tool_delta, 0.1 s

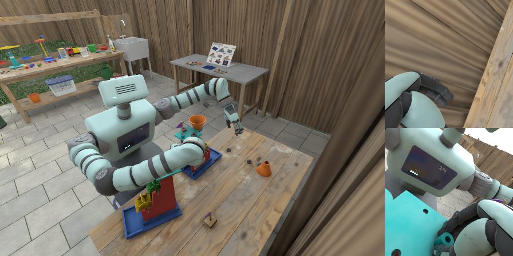R -92 545 520, -22 97 11, -32 -18 93, 11, tips 13 27 104, 20 49 106, 6 51 105. L 173 495 659, 20 98 7, -45 3 89, 49, tips 13 -9 104, 18 -70 106, 3 -69 105. Base. Camera 867, -2 59 81, 100 3 0

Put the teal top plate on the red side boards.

R501500504500500500489t502517494i498491497m499492497 L500500500500500500500t500500500i500501500m500500500 B500500500
